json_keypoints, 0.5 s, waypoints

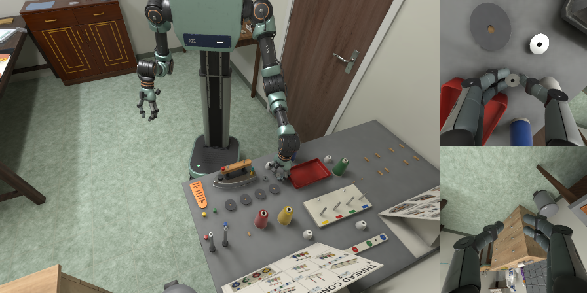R 390 -278 188, 39 -11 -91, 36 93 5, 32, tips 0 -25 145, 12 24 147, -12 24 147. L 549 399 18, 0 0 -100, -63 -78 0, 15, tips 0 17 145, 12 -14 146, -12 -16 146. Base. Camera 1185 195 942, -64 -8 -76, -12 99 0
{"right": {"points": [343.2, -264.8, 298.1, 380.6, -301.9, 187.2, 399.6, -253.4, 189.6], "thumb": [0.0, -25.2, 145.1], "index": [11.5, 24.0, 146.6], "middle": [-11.5, 24.0, 146.6]}, "left": {"points": [549.2, 399.2, 137.9, 537.9, 385.2, 18.0, 560.2, 412.6, 17.9], "thumb": [0.0, 17.2, 144.7], "index": [11.5, -14.4, 145.7], "middle": [-11.5, -16.1, 146.5]}, "base": [0.0, 0.0, 0.000]}

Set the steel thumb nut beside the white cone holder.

{"right": {"points": [343.3, -264.6, 298.2, 380.7, -301.7, 187.3, 399.7, -253.1, 189.7], "thumb": [0.0, -25.5, 145.2], "index": [11.5, 24.4, 146.7], "middle": [-11.5, 24.4, 146.7]}, "left": {"points": [549.3, 400.0, 140.9, 536.5, 384.1, 20.9, 561.8, 415.2, 20.8], "thumb": [0.0, 20.2, 145.2], "index": [11.5, -17.9, 145.9], "middle": [-11.5, -19.5, 146.6]}}
